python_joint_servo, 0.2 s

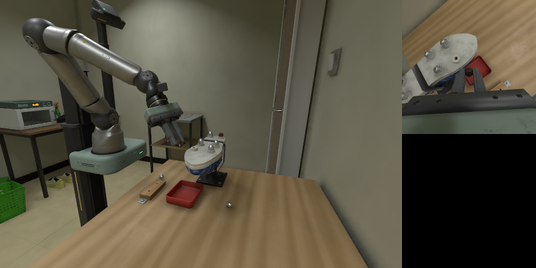R joints 95 37 90 125 -80 38 -100, 508 -196 186, 57 -21 -80, -54 -82 -17, 16. Torso joints 449. Base. Camera 742 -694 348, -29 92 -25, 95 30 1
arm.servo_j([1.656, 0.641, 1.578, 2.187, -1.399, 0.669, -1.746])
arm.gripper.move(0.016)
torso.move(0.449)
base.move(0.000, 0.000, 0.000)

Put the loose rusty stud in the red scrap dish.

arm.servo_j([1.608, 0.663, 1.458, 2.301, -1.839, 0.587, -1.584])
arm.gripper.move(0.000)
